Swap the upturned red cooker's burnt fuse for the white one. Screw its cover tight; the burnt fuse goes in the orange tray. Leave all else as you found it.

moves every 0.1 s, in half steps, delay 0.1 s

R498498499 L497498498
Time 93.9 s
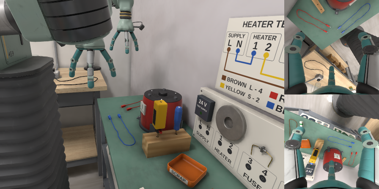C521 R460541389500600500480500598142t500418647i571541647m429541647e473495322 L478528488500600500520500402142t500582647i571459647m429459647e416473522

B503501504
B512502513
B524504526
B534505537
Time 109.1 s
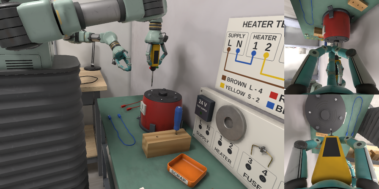C521 R516540468501600498400501503039t500470646i525514646m479512645e502483399 L483555493552564443542539582000t500508647i506497647m493497647e387518554

hold
hold
hold
Rm528482482
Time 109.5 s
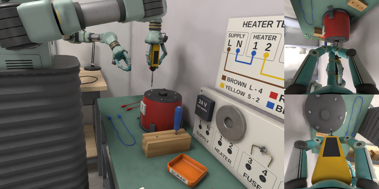C521 R515540468501600498400501504039t500470646i525514646m479512645e502483399 L483555493552564443542539582000t500508647i506497647m493497647e387518554

hold
R498496492 L499496494
L499496494
hold
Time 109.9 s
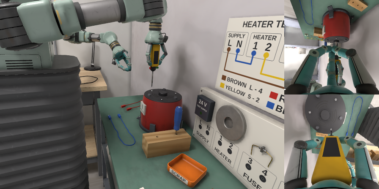C521 R516540467501600498400501504039t500470646i525514646m479512645e502483399 L483555493552564443542539582000t500508647i506497647m493497647e387518554

hold
hold
hold
Ri465472472m527483483
hold
hold
Lm504503497
hold
R497494498
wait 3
R497506498
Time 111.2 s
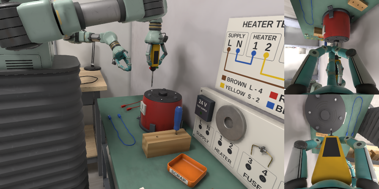C521 R515540467501600498400501504039t500470646i525514646m479512645e502483399 L483555493552564443542538582000t500508646i506497647m493497646e388518554

R498518499
R498524499
R499524497t501530486i466472472m526483484
R498518496
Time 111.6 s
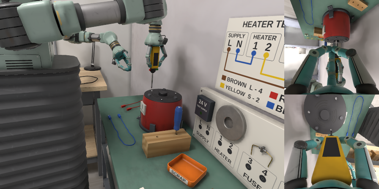C521 R515543468501600498400501504039t500470646i525514646m479512645e503485399 L483555493552564443542538582000t500508646i506497647m493497646e388518554

R498516496
R498512496
R498516496
R498516496
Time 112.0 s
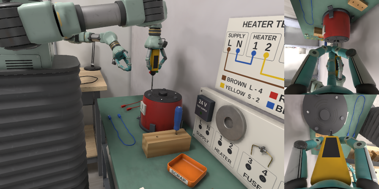C521 R516546468501600498400501504040t500470646i525514646m479512645e503487399 L483555493552564443542538582000t500508646i506497647m493497646e388518554

hold
hold
Rt500531485i464480476m533482477
hold
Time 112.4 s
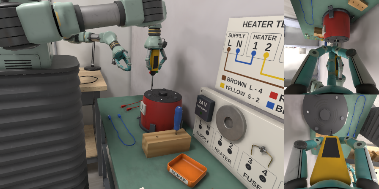C521 R516546468502600498400502504039t500469646i524514646m479511645e503487399 L483555493552564443542538582000t500508646i506497647m493497646e388518554

hold
hold
Ri465477476
hold
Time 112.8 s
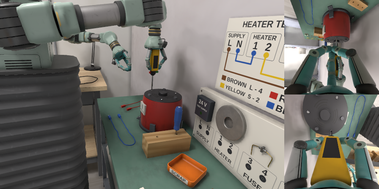C521 R516546468502600498400502504039t500470646i523515646m479512645e503487399 L483555492552564443542538582000t500508646i506497647m493497646e388518554

hold
R498514496
hold
R498514496
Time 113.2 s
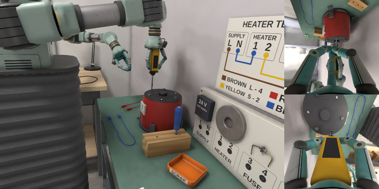C521 R516546468502600498400502504039t500470646i524515646m479512645e503487399 L483555492552564443542538582000t500508646i506497647m493497646e388518554

Lm505503497
R498514496
hold
R498514496 Li496502497
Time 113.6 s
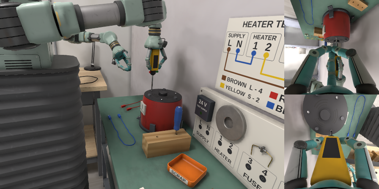C521 R516545468502600498400502504039t500470646i524515646m479512645e503487399 L483555493552564443542538582000t500508646i506497647m493497646e388518554

Ri466476476
hold
R498514496 Lm505503498
hold
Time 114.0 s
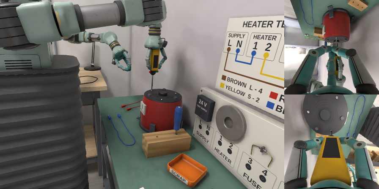C521 R516545468502600498400502504039t500470646i524515646m479512645e503487399 L483555493552564443542538582000t500508646i506497646m493497646e388518554

hold
hold
Li495502498
hold
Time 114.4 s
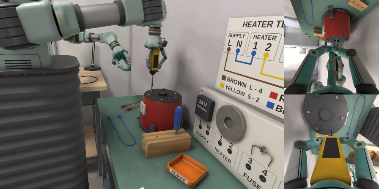C521 R516545468502600498400502504039t500470646i524515646m479512645e503487399 L483555492552564443542538582000t500508646i506496646m493497647e388518554

hold
Ri465479476
hold
hold
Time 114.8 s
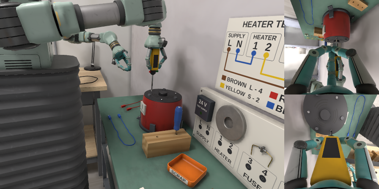C521 R516545468502600498400502504039t500470646i524515646m479512645e503487399 L483555492552564443542538582000t500508646i506496647m493497647e388518554

hold
hold
hold
R498506496
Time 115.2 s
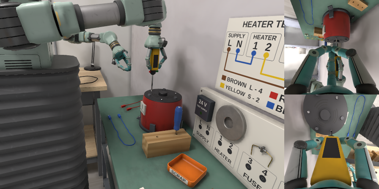C521 R516545468502600498400502504039t500470646i524515646m479512645e503487399 L483555492552564443542538582000t500508646i506496647m493497647e388518554

R498496496
R498486496
R496474495
R496458495
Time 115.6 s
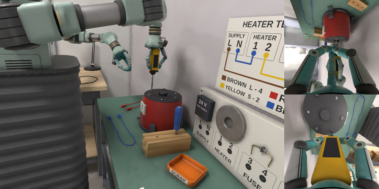C521 R516545468501600497400501504039t500470646i524515646m479512645e503486399 L483555493552564443542539582000t500508646i506496647m493497647e388518554

R504452493 L496496495
R540462484502500497500
R580476475503500495500 Lm505503497
R615488467504500493500
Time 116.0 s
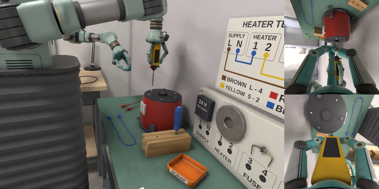C521 R518538467501600498400501503039t500470646i523516646m479512645e502482399 L483555493552564443542538582000t500508646i506496647m493497647e388518554

R623492465506500495500
R606498468
R576500474503500495500
R539504485
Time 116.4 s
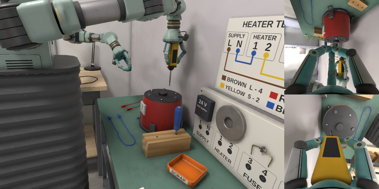C521 R540537462504600501400504504039t500470646i523515646m479512645e502483399 L483555492552564443542539582000t500508646i506496647m493497647e388518554

R513506492
R499508494
R496508495
hold
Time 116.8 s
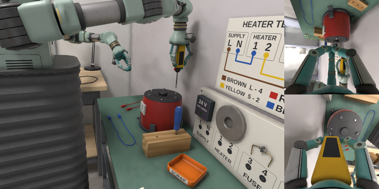C521 R545539460506600501400505504039t500470646i523516646m479512645e502484401 L483555493552564443542538582000t500508646i506496647m493497647e387518554

hold
R496498495
hold
hold
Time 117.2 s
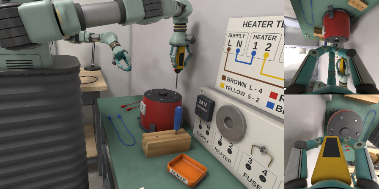C521 R545540460506600501400506504039t500470646i523516646m479512645e502485400 L483555493552564443542539582000t500508646i506496647m493497647e388518554

hold
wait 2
R495496494
hold
Lt500496498
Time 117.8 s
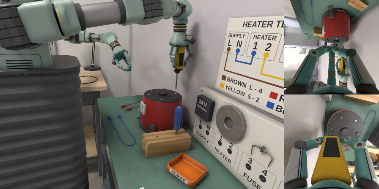C521 R545540460506600501400506504039t500470646i523516646m479512645e502485400 L483555493552564443542539582000t500508646i506496647m493497647e388518554

hold
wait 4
R498508496
R499518497499500502500
R501524496
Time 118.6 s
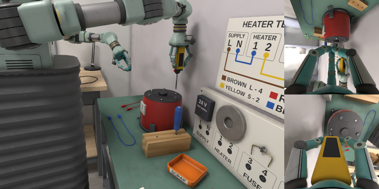C521 R545541460506600501400506504039t500470646i523516646m479512645e502485400 L483555493552564443542538582000t500508646i506496647m493497647e388518554

R501522496
R499518494
R496516495
R496512495
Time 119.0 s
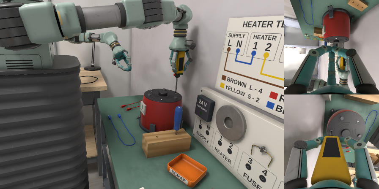C521 R546546461505600501400505504039t500470646i523516646m479512645e502488401 L483555493552564443542539582000t500508646i506496647m493497647e388518554

R496516495
hold
hold
R499516497
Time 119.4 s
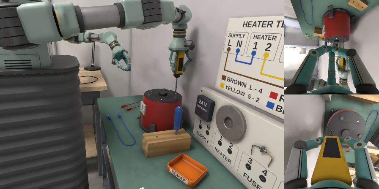C521 R545546460506600501400506504039t500470646i523516646m478511645e503489401 L483555492552564444542538582000t500508646i506496647m493497647e388518554

hold
hold
hold
hold
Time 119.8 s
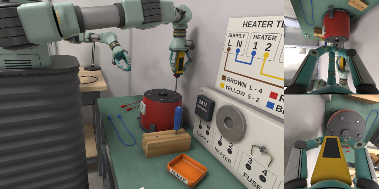C521 R545546460505600501400505504039t500470646i523516646m479512645e502489401 L483555492552564443542538582000t500508646i506496647m493497647e388518554

hold
hold
hold
hold
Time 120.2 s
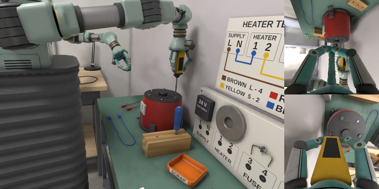C521 R545545460506600501400505504039t500470646i523516646m479512645e502489401 L483555492552564443542538582000t500508646i506496647m493497647e388518554

R498516496
hold
hold
hold
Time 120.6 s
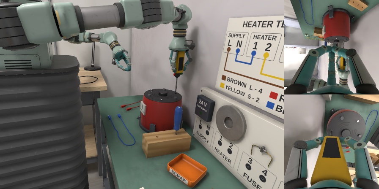C521 R545545460506600501400505504039t500470646i523516646m479512645e502489401 L483555492552564443542538582000t500508646i506496647m493497647e388518554

hold
hold
R498516496
hold
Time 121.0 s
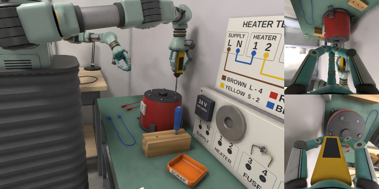C521 R545545460506600501400506504039t500470646i523516646m479512645e502489401 L483555492552564443542538582000t500508646i506496647m493497647e388518554

hold
hold
hold
hold
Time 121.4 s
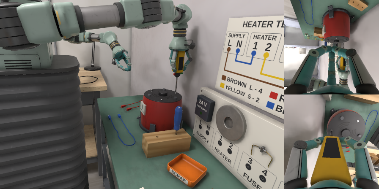C521 R545545460506600501400506504039t500470646i523516646m479512645e502489401 L483555492552564443542538582000t500508646i506496647m493497647e388518554

hold
R498518496
hold
hold
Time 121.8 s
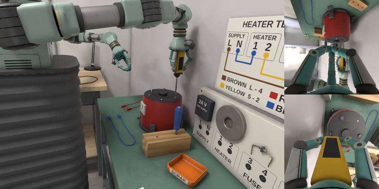C521 R545545461506600501400506504039t500470646i523516646m479512645e502489401 L483555493552564443542538582000t500508646i506496647m493497647e388518554

hold
hold
hold
R498506496
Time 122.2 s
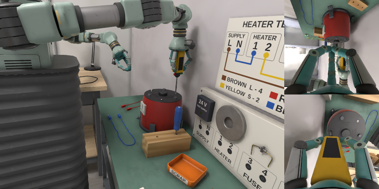C521 R545545460506600501400506504039t500470646i523516646m478512645e502489401 L483555492552564443542538582000t500508646i506496647m493497647e388518554

R498496496
R498486496
R496474495
R495458494
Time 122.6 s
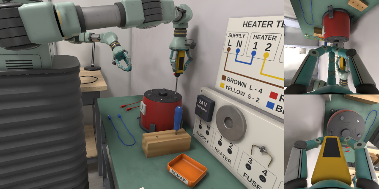C521 R546544461505600501400505504039t500470646i523516646m478512645e502488401 L483555493552564443542539582000t500508646i506496647m493497647e388518554

R489452488
R471462468499500502500
R453478444
R440488425498500503500
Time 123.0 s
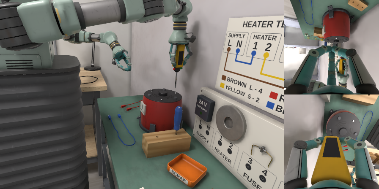C521 R543538458505600500400505504039t500470646i523516646m478512645e502483399 L483555493552564443542538582000t500508646i506496647m493497647e387518554

R428490410499500504500e530496388
R422492408498500506500e523504392
R431498419e515504414
R449504444498500503500
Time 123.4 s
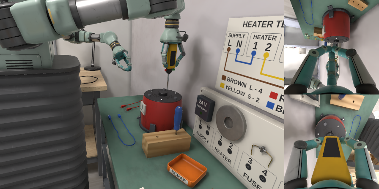C521 R530537442503600500400503504039t500470646i523516646m478512645e508481377 L483555492552564443542538582000t500508646i506496647m493497647e388518554

R471506471
R488508489
R498510496
R499508497
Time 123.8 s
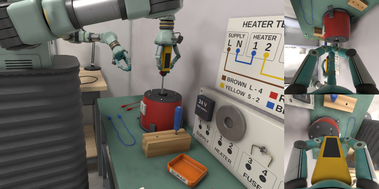C521 R525539437502600499400502503039t500470646i523516646m478512645e509482369 L483555493552564443542538582000t500508646i506496647m493497647e387518554

hold
R498498496
hold
hold
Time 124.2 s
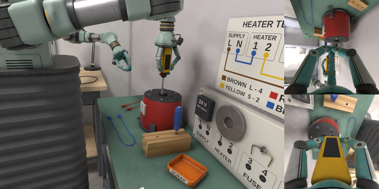C521 R526540437501600499400501504039t500470646i523516646m478512645e509483369 L483555492552564443542539582000t500508646i506496647m493497647e387518554

hold
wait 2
R498496499
hold
hold
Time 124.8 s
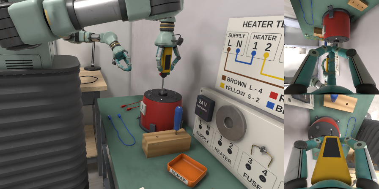C521 R526540438501600499400501504039t500470646i523516646m478512645e509483369 L483555493552564443542538582000t500508646i506496647m493497647e387518554

R499496497
hold
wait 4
R498506496
R498516496
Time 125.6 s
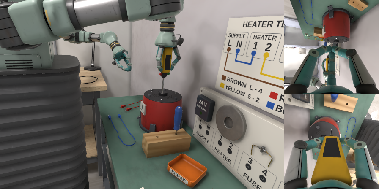C521 R526540438501600499400501504039t500470646i523516646m478512645e509483369 L483555493552564443542538582000t500508646i506496647m493497647e387518554

R498524496
R498522496
R498518496
R498514496
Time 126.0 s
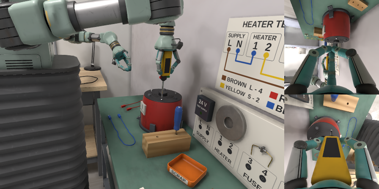C521 R526544438501600499400501504039t500470646i523516646m478512645e510486369 L483555493552564443542538582000t500508646i506496647m493497647e387518554

R498512496
R498514496
R498514496
hold
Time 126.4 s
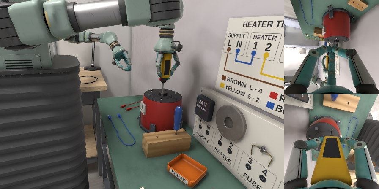C521 R526546438502600499400502504039t500470646i523516646m478511645e510487369 L483555492552564443542538582000t500508646i506496647m493497647e387518554

R499514497499500502500
hold
hold
hold
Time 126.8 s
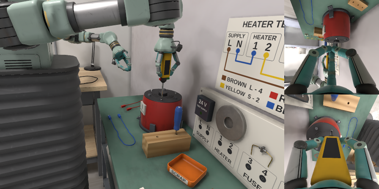C521 R526546438502600499400502504039t500470646i523516646m479512645e510487369 L483555492552564443542538582000t500508646i506496647m493497647e388518554

hold
hold
hold
hold
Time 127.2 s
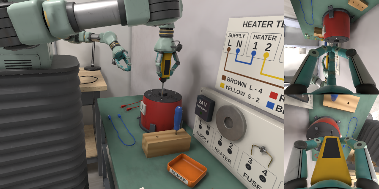C521 R526546438502600499400502504039t500470646i523516646m479512645e510487369 L483555492552564443542538582000t500508646i506496647m493497647e388518554

hold
R499514494
hold
hold
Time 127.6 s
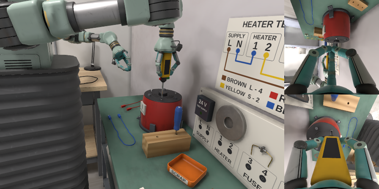C521 R526546438502600499400502504039t500470646i523516646m479512645e510487369 L483555492552564443542538582000t500508646i506496647m493497647e388518554

hold
hold
hold
hold
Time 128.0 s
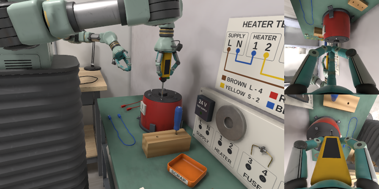C521 R526545438502600499400502504039t500470646i523516646m479512645e510487369 L483555492552564443542538582000t500508646i506496647m493497647e388518554

R498516496
hold
R498516496
hold
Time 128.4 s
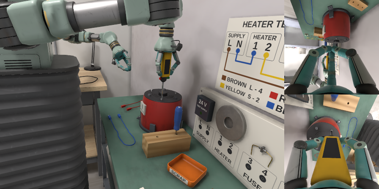C521 R526545438502600499400502504039t500470646i523516646m479512645e510487369 L483555492552564443542538582000t500508646i506496647m493497647e388518554

hold
hold
hold
hold
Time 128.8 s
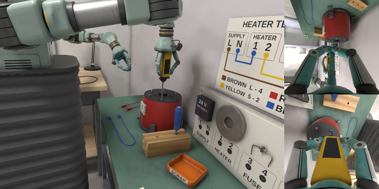C521 R526545438502600499400502504039t500470646i523516646m479512645e510486369 L483555492552564443542538582000t500508646i506496647m493497647e388518554

hold
hold
hold
R499506494 Lt500499499i497501498m503502498
